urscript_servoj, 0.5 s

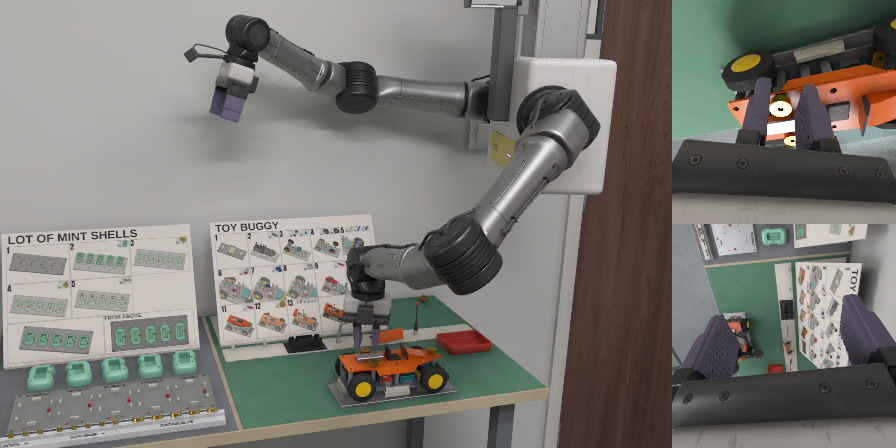R joints 92 -4 -55 43 58 -98 20, 703 20 1334, 29 11 -95, 34 -94 0, 94. L joints 50 43 -89 108 53 -74 -31, 396 182 876, 0 -1 -100, -98 19 0, 25. Torso joints 487. Base. Camera 516 1584 1496, -3 -97 -25, -100 3 2
servoj([1.6064, -0.0763, -0.9610, 0.7465, 1.0074, -1.7036, 0.3518]) # right
rq_move(0) # right
servoj([0.8690, 0.7425, -1.5609, 1.8774, 0.9227, -1.2972, -0.5354]) # left
rq_move(187) # left
set_torso([0.487])
set_base([0.000, 0.000, 0.0000])

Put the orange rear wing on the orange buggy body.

servoj([1.6071, -0.0762, -0.9607, 0.7466, 1.0078, -1.7046, 0.3519]) # right
servoj([0.7354, 0.6735, -1.4785, 1.9760, 0.8292, -1.1808, -0.1370]) # left
set_base([0.000, 0.000, 0.0001])
